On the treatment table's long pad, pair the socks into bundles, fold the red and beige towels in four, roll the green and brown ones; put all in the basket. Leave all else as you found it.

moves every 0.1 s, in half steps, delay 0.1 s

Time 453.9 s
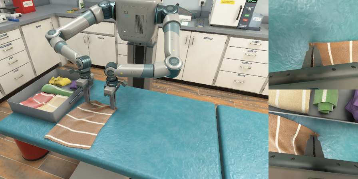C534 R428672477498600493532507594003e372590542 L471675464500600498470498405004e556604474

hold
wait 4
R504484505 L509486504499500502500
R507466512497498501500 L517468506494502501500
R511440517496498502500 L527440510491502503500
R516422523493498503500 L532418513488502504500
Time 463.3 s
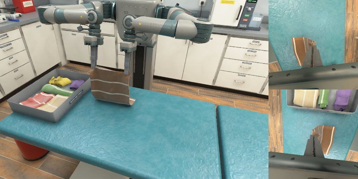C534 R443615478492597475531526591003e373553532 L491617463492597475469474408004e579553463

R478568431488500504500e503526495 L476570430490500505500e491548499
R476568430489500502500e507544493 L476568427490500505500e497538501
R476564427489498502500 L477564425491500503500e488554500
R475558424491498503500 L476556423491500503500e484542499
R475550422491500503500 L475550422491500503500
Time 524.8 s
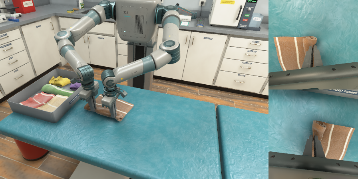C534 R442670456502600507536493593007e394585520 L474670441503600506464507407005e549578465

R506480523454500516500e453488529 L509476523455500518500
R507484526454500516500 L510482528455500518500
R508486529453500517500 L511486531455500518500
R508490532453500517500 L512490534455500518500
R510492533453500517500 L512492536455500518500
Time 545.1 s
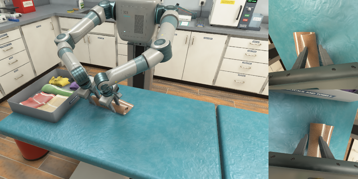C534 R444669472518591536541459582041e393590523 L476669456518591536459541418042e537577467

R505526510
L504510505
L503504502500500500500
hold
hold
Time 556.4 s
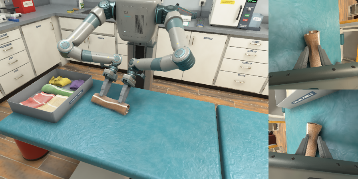C534 R451669486468570436531572562029e390604533 L483668469468569435469428438030e567588467

R499498502500500500495 L500498500500500500495
hold
R501498503500500500495 L502498501500500500495
hold
R501498503500500500495 L501498503500500500495
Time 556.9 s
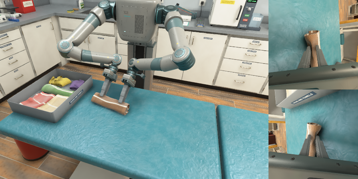C534 R450669486468570436531572563020e390604533 L482668469468569435469428438020e567588467

hold
R502498501500500500495 L501498503500500500495
hold
R502498501500500500497 L499500502500500500497
hold
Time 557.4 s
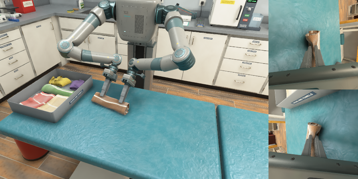C534 R451668486468570436531572563011e390604532 L483668469468570436469428438008e567588467

R499500502497500501497 L499500502500500500497
hold
R499500502500500500500
L502498501
hold
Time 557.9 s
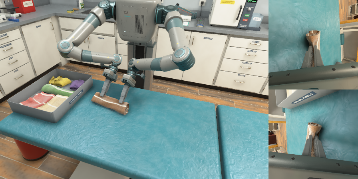C534 R451669486468569435531572562010e390604533 L482668469468570436469428438007e567588467

hold
hold
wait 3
R495490490507500497500 L495490490505500496500
R488482478514500493500 L488482478514500493500
R481476464524500489500 L482476462525500487500
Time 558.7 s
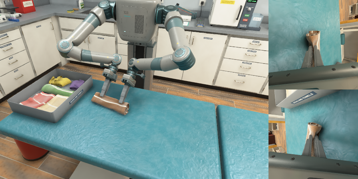C534 R450668485469572438532570564010e388602533 L482667468469572437468430436007e567586467

R477476454531500485500 L479476455533500483500e493414478
R476478453538500482497 L476478453538500482500e487408480
R478482453539500480500 L476482456541500481500e480410483
R479486458540500478500 L477486459542500482500
R481492459540500478500 L478490460542500482500
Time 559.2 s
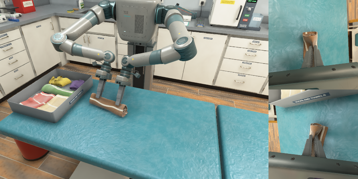C534 R445665476478588457539548579009e381591532 L478664458479588457460452422006e564570463

R483494460540500478500 L480494461541500481500
R482498462542500479500 L481496464541500481500
R483500463542500479500 L481500464541500481500
R482504465542500479500 L481504466541500481500
R485508464539502480500 L481508466541500481500
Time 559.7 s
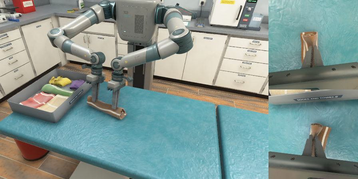C534 R441665468491598484543518588009e381585530 L474665450492598483456481412006e556563462

R486512467539502480500 L482512469541500481500
R488512471534500481500 L484512473537500483500
R490510479529500485500 L489512481529500488500
R494506487e526502481 L492506490519500493500
Re515496488
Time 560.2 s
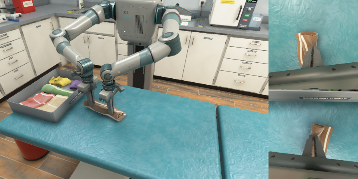C534 R439667462503600506544494589009e386585526 L470667445503600505455506411005e546568464

hold
R502498501500500500500
hold
hold
R500500500500500500515 L501500498500500500519
R500502500 L499500497
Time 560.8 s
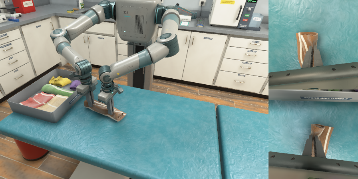C534 R438667462504600508544492589009e387584525 L470667445504600508455509411005e544569465

R500502500
L500500500
hold
hold
hold
R499486502497500501500 L501486503497500501500e500488500
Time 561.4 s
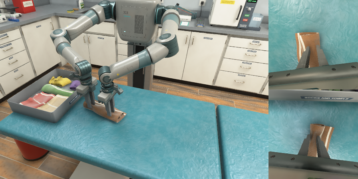C534 R438668461504600508544492589024e387584525 L470668444504600508455509411024e543570465

R501472503493500503500 L501472503493500503500e509476497
R502462504490500505500 L502462504488500504500
R505460510486500507500 L506460509486500507500
R508464517483500508500 L510464518483500508500
R509468523483500508500 L511466524485500509500
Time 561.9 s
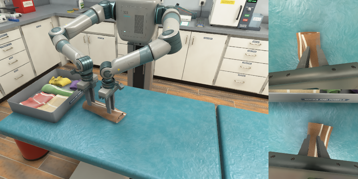C534 R439662462500600501545499590024e384581526 L470662445500600500455500411024e548563463

R509476520 L509476523488500507500
R506486513493500503500
hold
hold
hold
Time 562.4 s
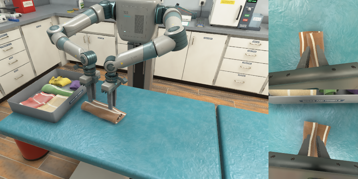C534 R440659464498600495544505589024e382580528 L472659448497600495455495411024e552560463

hold
hold
R502498508500500500495 L502498511498500499495
R503498514499500502500 L506500520
R503500521497500501495 L507502533497500501495
R504502527496500502496 L511502543496500502500
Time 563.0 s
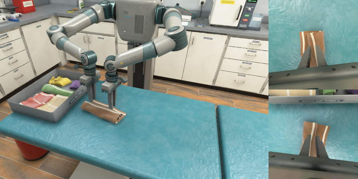C534 R440659465497600495544506589017e382580528 L472659449498600495455494411015e552560463

R506506528496500502500 L511504543e510496499
R508508529496500502500 L512508541496500502500
R508514529 L510512533
R507520526 L509520530
R508528524 L507528522500500500497
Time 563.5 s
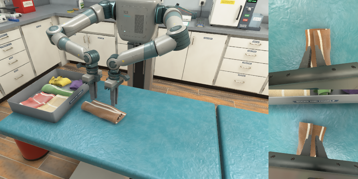C534 R441662471496600492544508589015e379582530 L474661457496600492456491411015e555560462

R509536520 L507536519500500500500
R506540513 L507542512
R505542508 L505542508
R502542501 L502542501
R500542500 L500542500
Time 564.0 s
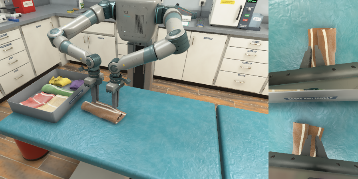C534 R442669473496600493544508589015e380585531 L475669459496600492456491411012e554564463

R500538500 L500538500
R500528500 L500528500
R500516500 L499518502
hold
hold
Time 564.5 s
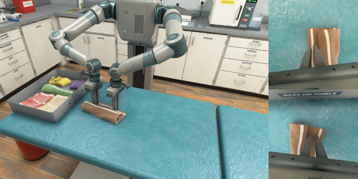C534 R442675473496600493544508589015e381589532 L475675459496600492456492411012e553569463

hold
R502502501500500500521 L502500501500500500534
hold
L502500501
hold
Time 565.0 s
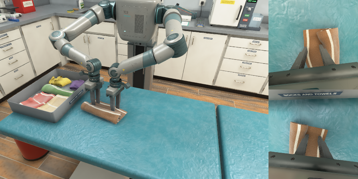C534 R442675473496600493544508589036e381589532 L475675459496600492455492411046e553569463

hold
hold
hold
R501504506499498502500 L503502507499498502500
R502504508499496502500 L505502510499496502500e496498500
R504504512500494500500 L509502520500494500500e503498499
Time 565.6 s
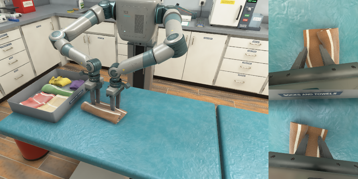C534 R442675473496600492544509589036e381589532 L475675459496600492456491411046e553569463

R505504518500492500500 L511502524500492500500
R504504519500492500500 L510502528500492500500
R506504520500490500500 L512502529500490500500
R506504520500490500500 L512502529500490500500
R507504519500490500500 L512502529500490500500
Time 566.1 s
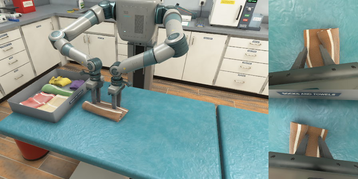C534 R443675476497600492538509592036e380589533 L476675464496600492462491408046e554569463

R507504519500490500500e497496501 L512502529500490500500
R507504519500490500500 L512502529500490500500
R505504518500490500500 L510502528500490500500
R505504515 L509502523
hold
